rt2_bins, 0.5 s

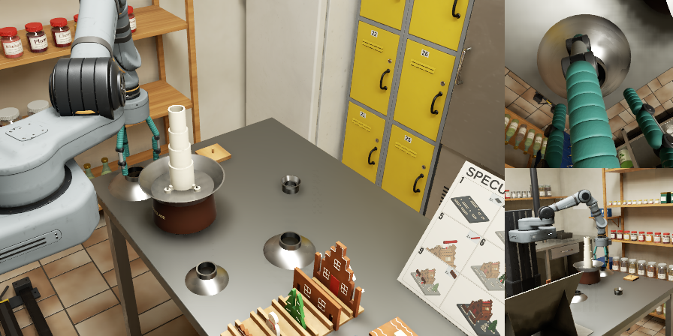R 397 393 958, -1 -1 -100, 7 -100 0, 93. Base. Camera -31 -774 1748, 47 68 -56, 82 -57 1

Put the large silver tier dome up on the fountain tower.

0 125 132 117 128 128 128 84 128 128 128
